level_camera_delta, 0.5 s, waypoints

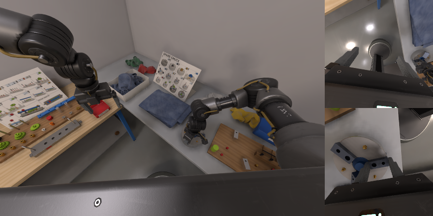R 175 691 265, 0 100 0, -67 0 -74, 52. L -259 391 293, 0 100 0, 96 0 28, 110. Base. Camera 761, 0 80 60, 100 0 0

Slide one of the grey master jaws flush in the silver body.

R502464501500500500501 L500500500 B500500500
